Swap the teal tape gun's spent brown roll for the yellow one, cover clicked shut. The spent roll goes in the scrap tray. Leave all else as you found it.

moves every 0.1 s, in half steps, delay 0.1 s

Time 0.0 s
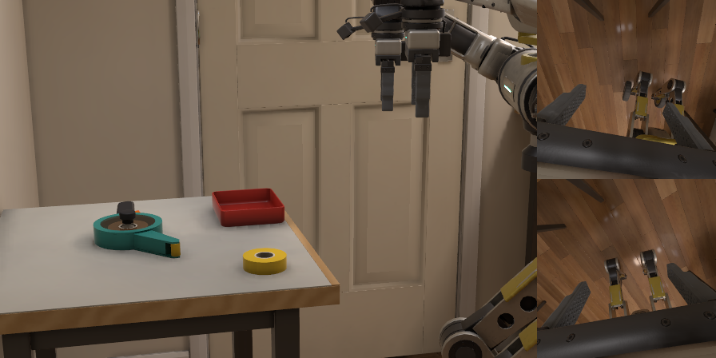C515 R557574678500600500511500599110e573531747 L561563604500600500510500599110e608523552

hold
B503500504
B512500513
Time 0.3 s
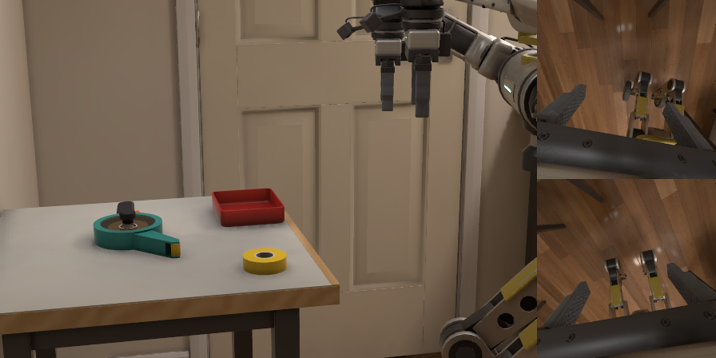C515 R557574678500600500510500599110e573531747 L561563604500600500510500600110e607523552

B524501526
L497502499 B536501539
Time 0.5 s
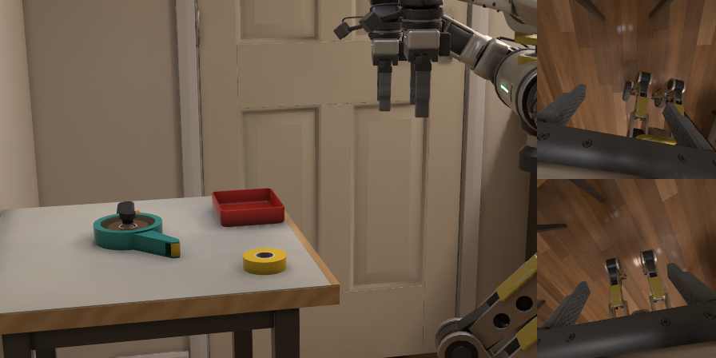C515 R554574676500600500508500600110e570531746 L559563603500600500508500600110e607523551

B547502550
R499500498 B555503559
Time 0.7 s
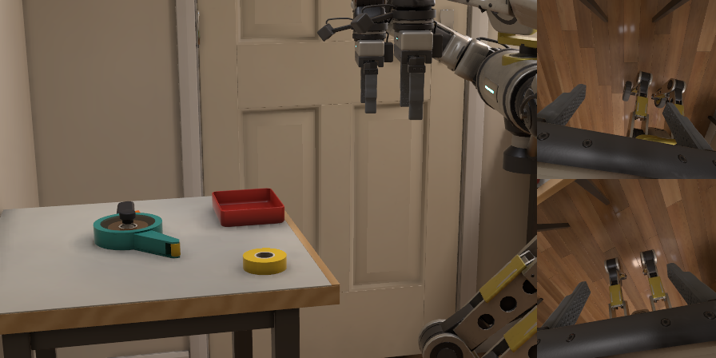C515 R545574671500600500502500600110e558531743 L555563598500600500501500600110e607523550

L499500498 B560504565
B564504570
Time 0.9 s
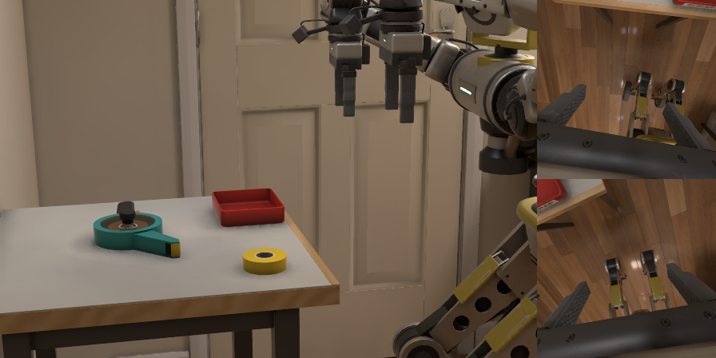C515 R532574663500600500492500600110e540531736 L549563591500600500492500600110e605523548

B565504571
B564504570
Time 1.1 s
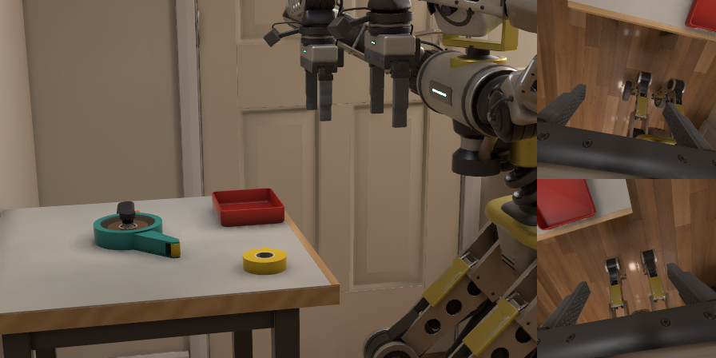C515 R519574652500600500482500598110e520531726 L544563582500600500481500598110e604523545

B560504566
B555503561
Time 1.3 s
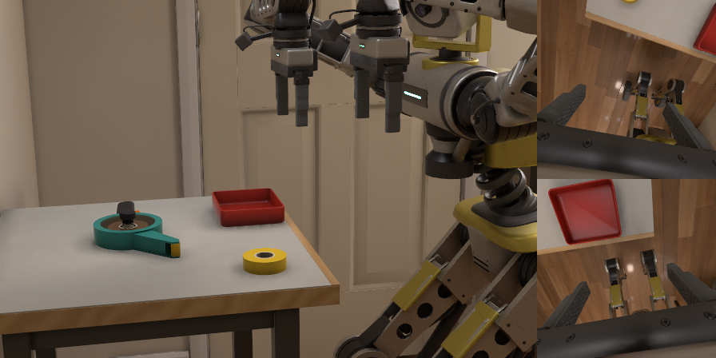C515 R507574640500600500472500596110e500531713 L539563573500600500471500596110e603523543

B547502552
B538502541
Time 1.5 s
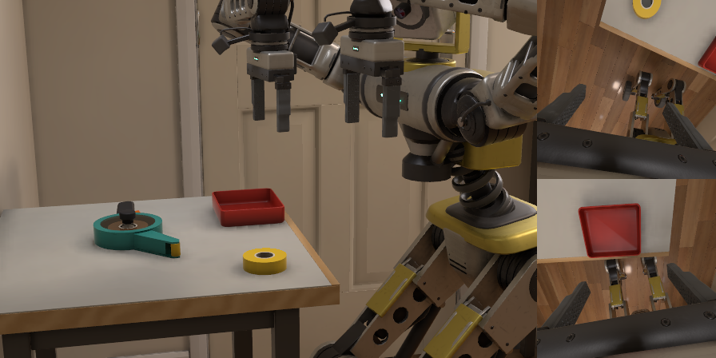C515 R498574628501600500463500593110e484531700 L536563565500600500463500593110e602523541

L501500502 B527501529
B515501517
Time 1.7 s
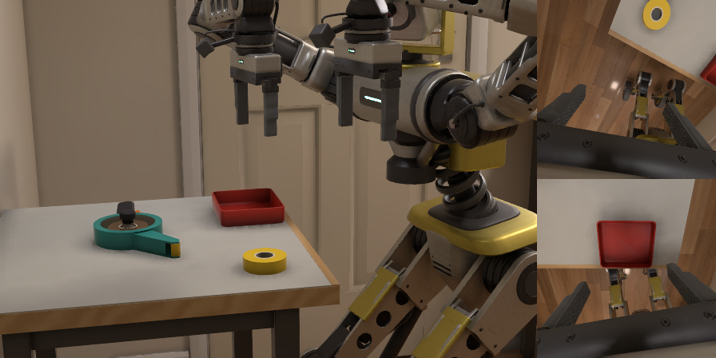C515 R493574621501600500458500591110e473531690 L534563560500600500457500591110e602523539

R501500502
L501498502
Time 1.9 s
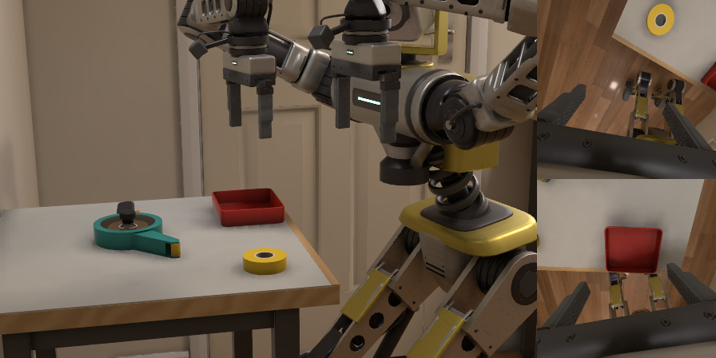C515 R491574618501600500456500590110e469531686 L534564558500600500456500590110e602523538

hold
R498500501
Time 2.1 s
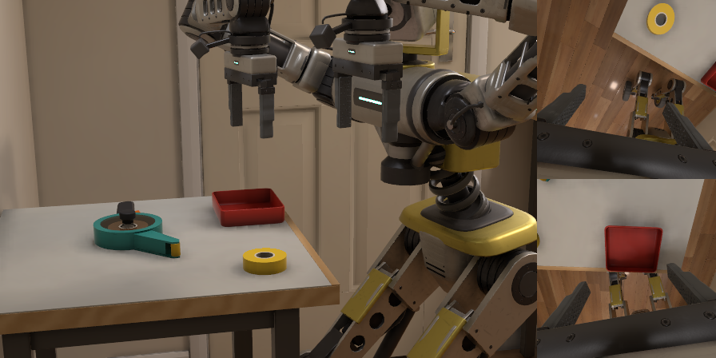C515 R492574618500600500456500590110e469531685 L534563558500600500456500590110e602523538

hold
hold
hold
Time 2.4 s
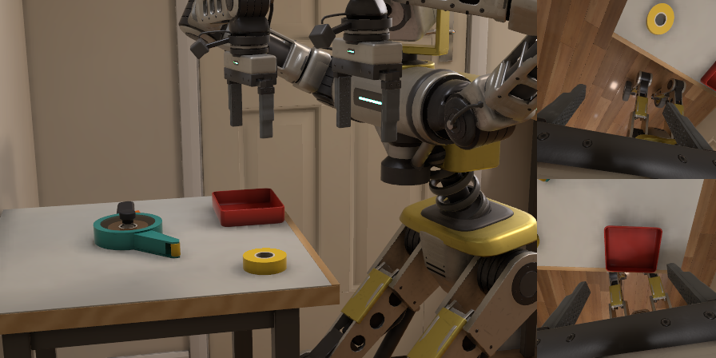C515 R492574618500600500456500590110e469531686 L534563558500600500456500590110e602523538

L499500498
L499500494501498502500
L500500489504494505500
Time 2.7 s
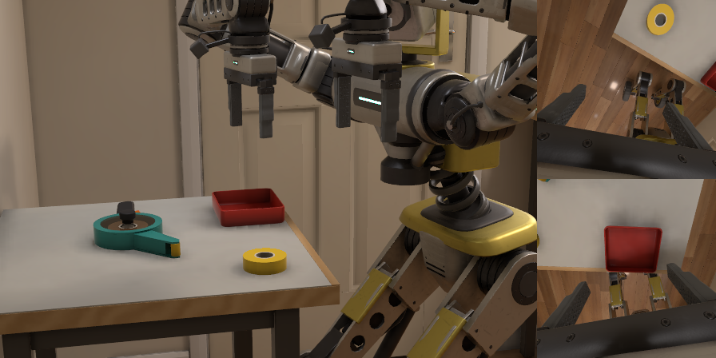C515 R491574618500600500456500590110e469531686 L534563558500600500456500590110e602523538

L499498483506490508500e521514498
L498498475507486512500e526516500
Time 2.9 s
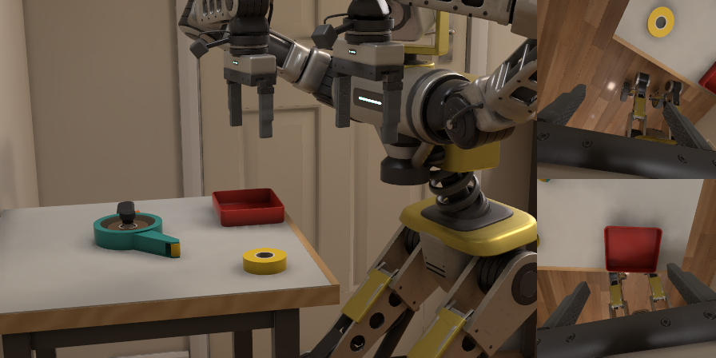C515 R491574618500600500456500590110e469531686 L534563557498600502453497588110e602524537

L498498470508484514500e528524494
L498502464512482517500e529532492
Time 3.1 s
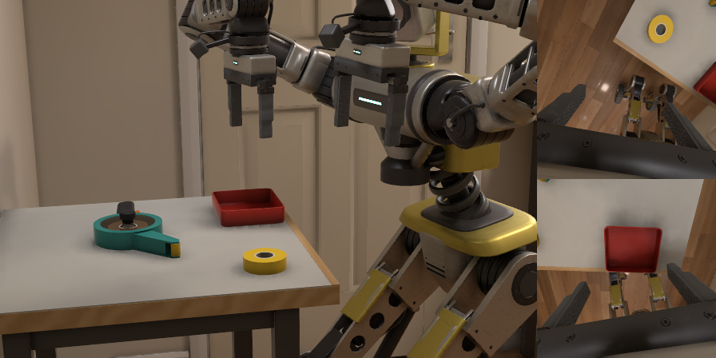C515 R491574619500600500456500590110e469531686 L533563554493600505449492585110e605526537

L496504460514480518500e534538492
L494506457515478520500e531544491
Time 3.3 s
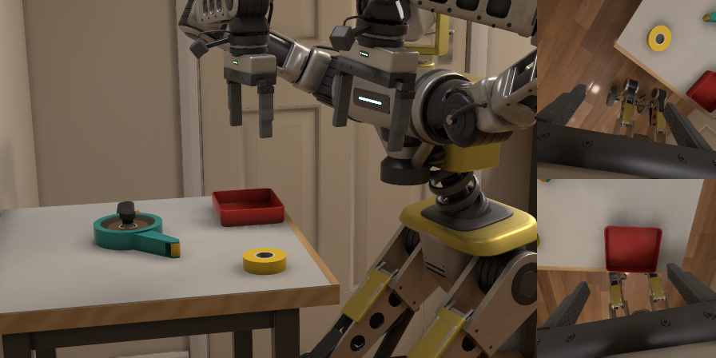C515 R491574618500600500456500590110e469531686 L533563550486599509444485581110e608529536

L493508453518478521500e530550489
L490514452520480522500e525556487
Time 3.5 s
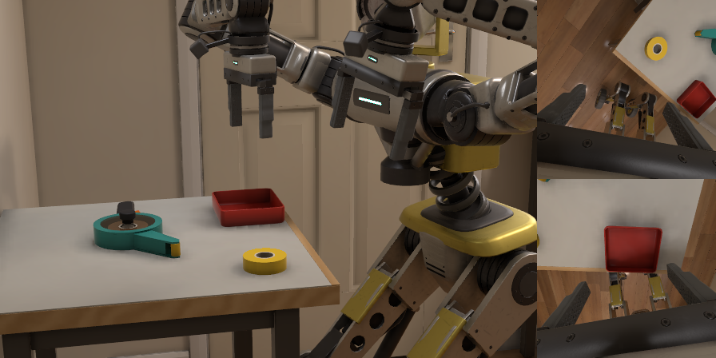C515 R491574618500600500456500590110e469531686 L533564545478597513439476575110e612534535

L485520454520480522500e520564485
L477526458523480523500e511568484
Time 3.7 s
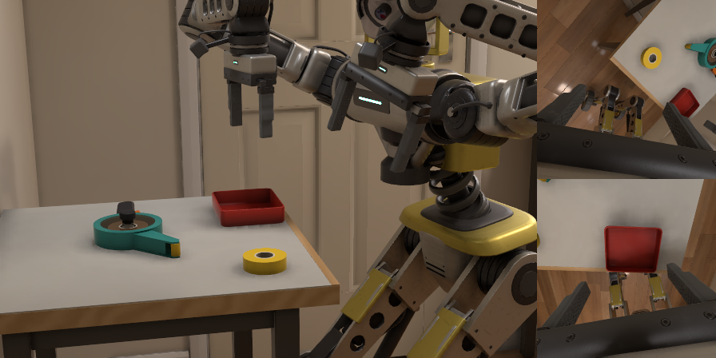C515 R492574618500600500456500590110e469531686 L531566540468593519436464568110e615540534

L470530461525484522500e504572483
L463532466524486520500e489572481
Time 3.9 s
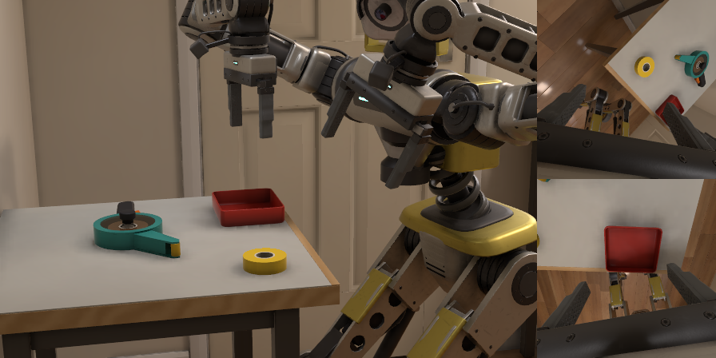C515 R491574618500600500456500590110e469531686 L529569535459588525435453559110e616548532

L452536475521490519500e480570478
L442538486521492517500e468566481
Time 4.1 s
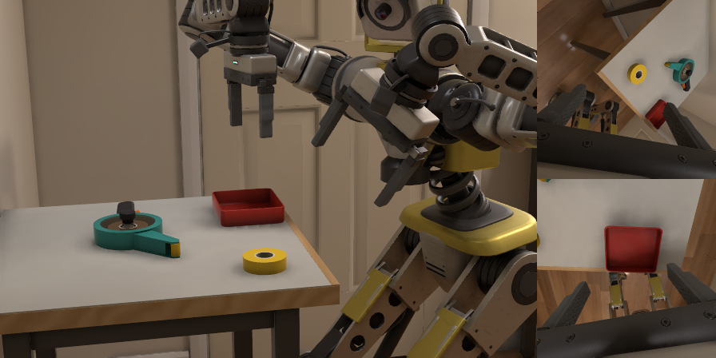C515 R492574618500600500456500590110e469531686 L524572532452582530436443552110e615556530

L432538494520496515500e456560480
L424536505518500512500e446554480
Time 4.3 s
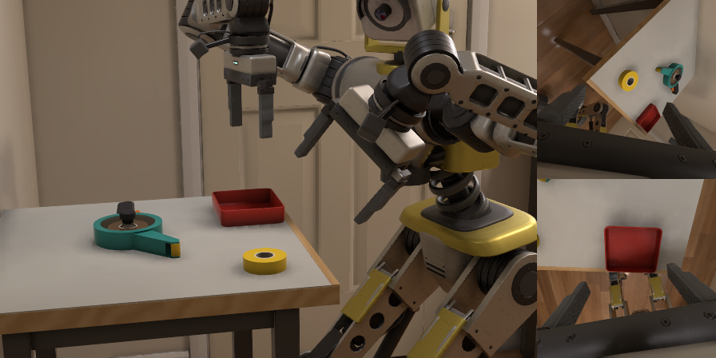C515 R491574618500600500456500590110e469531686 L518576531446576535439436546110e612563528

L414530518516502511500e436542482
L410526528510504509500e430532484
